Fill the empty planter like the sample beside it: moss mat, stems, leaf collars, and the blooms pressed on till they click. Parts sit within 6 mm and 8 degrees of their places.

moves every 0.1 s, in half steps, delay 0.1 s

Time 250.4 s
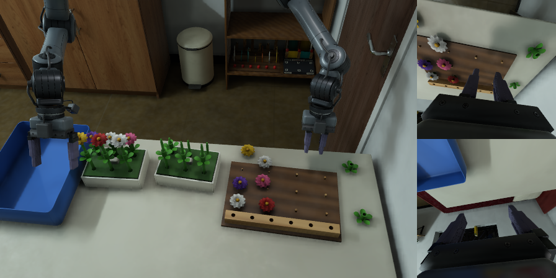C549 R388689390493582443599500489094e369657508 L574729430495594466599500486034e554640522

L599534511500482500500
L599534514500480500500
L589534512500480500500
L576534510501484499500
L556530507501488499500
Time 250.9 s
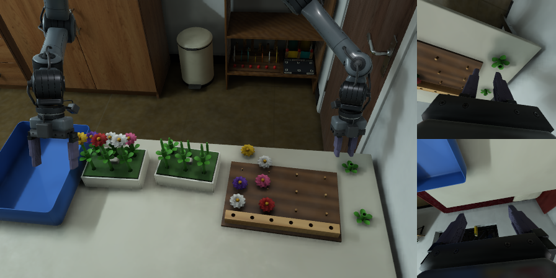C549 R388689391493582443599500489094e369657508 L600739433501594466600501504034e560640514

L534526501499492499500
L516520499499496499500
L504508499501498499500
hold
hold
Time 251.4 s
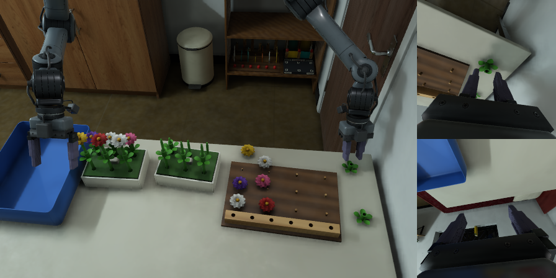C549 R387689390493582443599500489094e369657508 L607744434503594466600500509034e563641508

hold
hold
L502518496
L502534490
L500538486
L502534490
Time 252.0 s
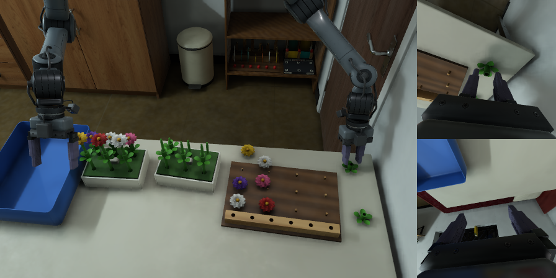C549 R387689390493582443599500489094e369657508 L607750432503594466600500509034e563643503

L502520496
hold
L500500500
L500500500500500500476
hold
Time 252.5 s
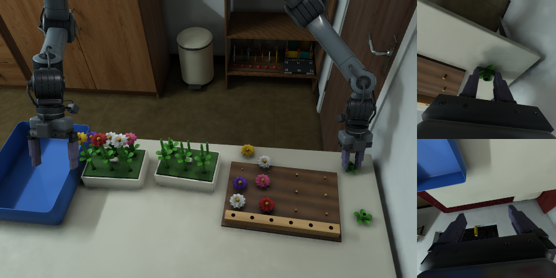C549 R388689390493582443599500489094e369657508 L607752431503594466600500509034e563644500

hold
hold
hold
hold
hold
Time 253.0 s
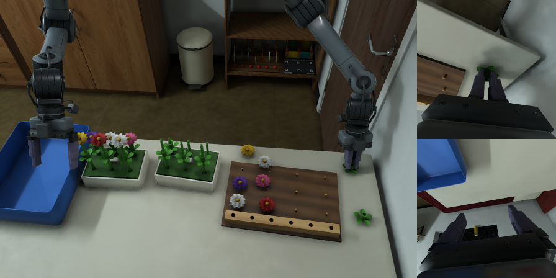C549 R388689390493582443599500489094e369657508 L607752431503594466600500509014e563644500

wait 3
L500484500
L497470500
L489470497500502500500
L475476497500506500500
L448474492499510501500
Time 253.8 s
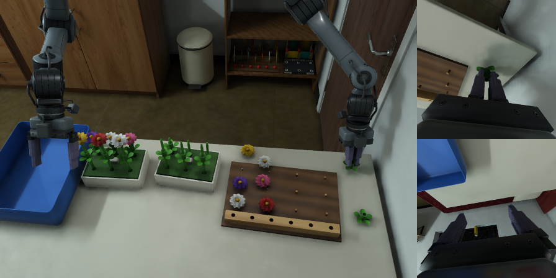C549 R388689391493582443599500489094e369657508 L606747431503594466600500509014e563643504

L424468490499514501500
L407464489500518500500
L400464490500520500500e471500542
L397464493500520500500e471500536
L397464496500520500500e475498532
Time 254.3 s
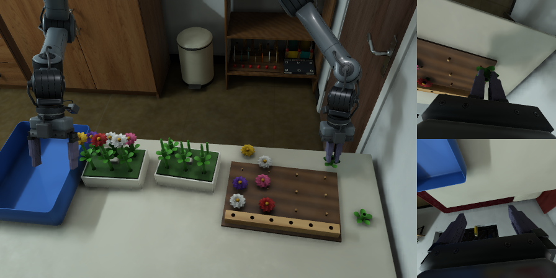C549 R388689390493582443599500489094e369657508 L585738428499594466600499495014e557642515

L397466499500522503500e478496529
L397468499500522503500
L395470500500520500500
L395470503500520500500
L395472506499520501500
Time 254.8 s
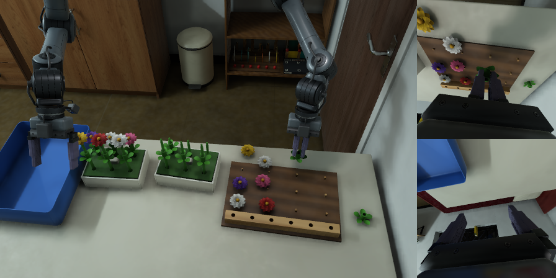C549 R388689390493582443599500489094e369657508 L556729428492594467597500475014e550641523

L395472506500520500500
L395472506500522500500
L394474507500522500500
L395476511501520501500
L394476513501520501500
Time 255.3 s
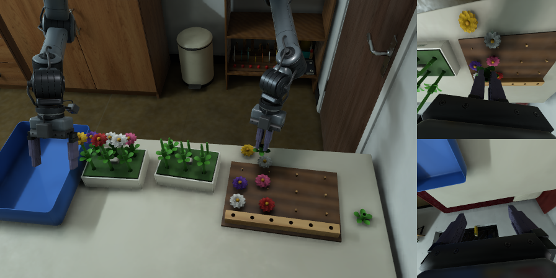C549 R388689390493582443599500489094e369657508 L527721429486594469590499456014e545641527

L395476514499522501500
L395478514499522501500
L395480517500522500500
L395480517500522500500
L396482519500520500500
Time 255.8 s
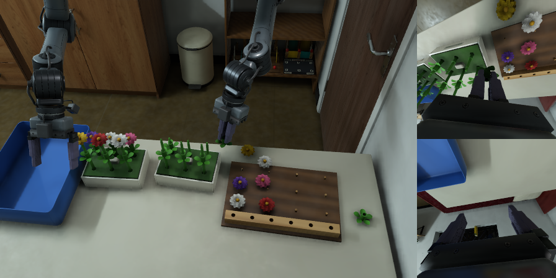C549 R387689390493582443599500489094e369657508 L494714434479594474578500437014e540643527

L399484519499520501500
L416490519499518501500
L436496517500514500500
L461504512
L482512504501504501500
